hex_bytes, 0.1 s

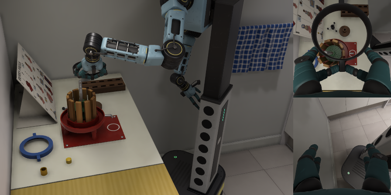R 358 1157 1884, 68 72 16, 10 13 -99, 112, tips 19 -66 131, 19 66 131, -19 66 131, -19 -66 131. L -215 734 1370, -13 87 48, 96 -1 28, 105, tips 18 59 131, 19 -62 131, -19 -12 109, -19 12 109. Base. Camera 1857, 2 52 85, 100 -3 0

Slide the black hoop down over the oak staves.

80080080080080080000080080080080080080080080080080080080072979889D80080080030D800800800800800800800800800800800800800800800
